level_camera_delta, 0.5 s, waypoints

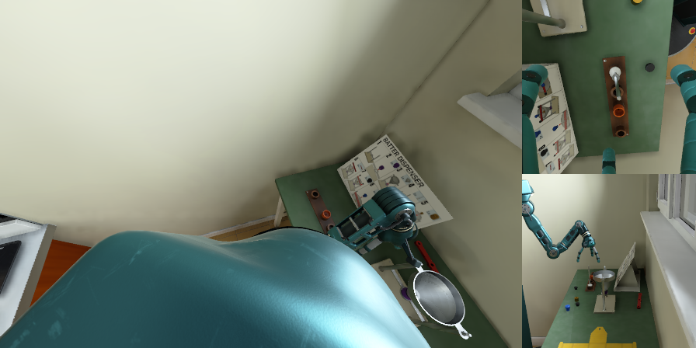R 381 621 133, 0 100 0, -93 0 36, 148, tips 0 -84 153, 73 42 152, -73 42 153. Base. Camera 875, 0 85 53, 100 0 0

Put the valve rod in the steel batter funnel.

R478528520501496501500t500500500i500500500m500500500 B500500500
